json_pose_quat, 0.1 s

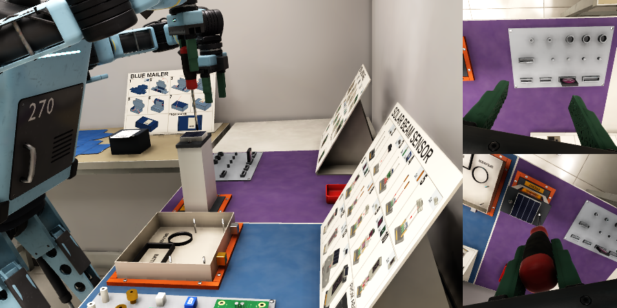R 420 94 350, 2 2 -100, -61 79 1, 29. L 416 329 239, 1 1 -100, 26 97 1, 75. Base. Camera 723 -927 428, -21 94 -28, 98 19 -9
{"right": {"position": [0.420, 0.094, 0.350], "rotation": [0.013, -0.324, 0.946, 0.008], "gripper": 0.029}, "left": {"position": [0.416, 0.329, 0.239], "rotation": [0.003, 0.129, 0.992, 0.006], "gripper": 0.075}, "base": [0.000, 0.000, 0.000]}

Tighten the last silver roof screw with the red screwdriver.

{"right": {"position": [0.420, 0.094, 0.347], "rotation": [0.013, -0.403, 0.915, 0.009], "gripper": 0.000}, "left": {"position": [0.416, 0.330, 0.239], "rotation": [0.002, 0.129, 0.992, 0.006]}}
